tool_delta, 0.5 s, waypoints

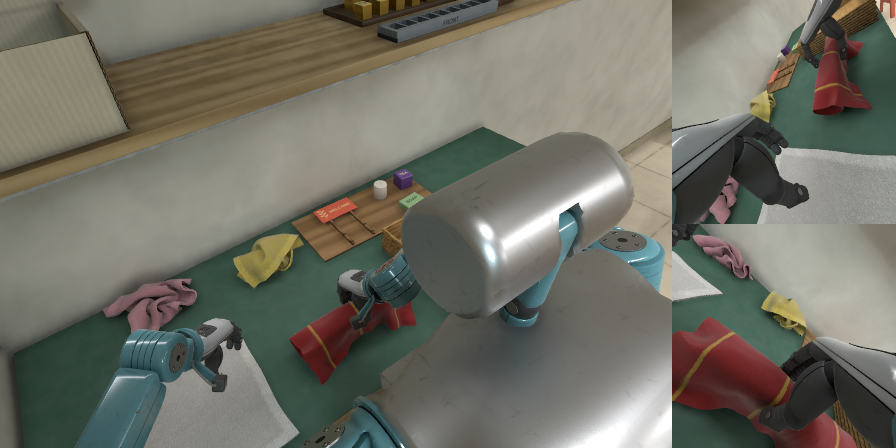R -3 730 544, -3 100 4, -54 -5 84, 41, tips 15 10 124, 22 65 126, 4 65 126. L -246 696 406, 0 100 0, -20 0 -98, 60, tips 15 -9 125, 21 -84 125, 4 -84 125. Base. Camera 794, -4 66 75, 100 6 0

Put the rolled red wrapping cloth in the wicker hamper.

R483519437490499498486t501521497i499487496m500493497 L500500500500500500501t500500500i500500500m500500500 B500500500
